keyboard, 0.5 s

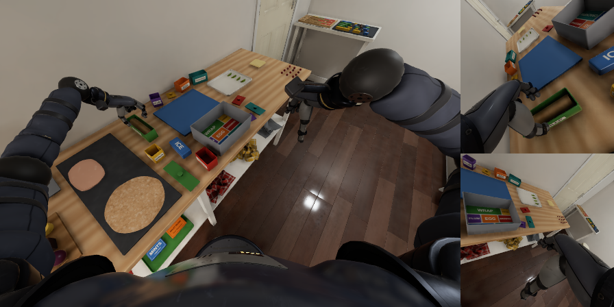R 191 321 333, 0 100 0, -5 0 100, 96, tips 15 -12 123, 21 106 124, 4 106 125, -13 107 122, -28 104 102. L -427 484 528, -1 100 0, -62 0 -78, 59, tips 14 -10 124, 24 -84 125, 6 -84 125, -10 -41 66, -21 -39 60. Base. Camera 570, 0 82 57, 100 0 0

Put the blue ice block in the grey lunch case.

L> d89 r3 s49 e3 z2
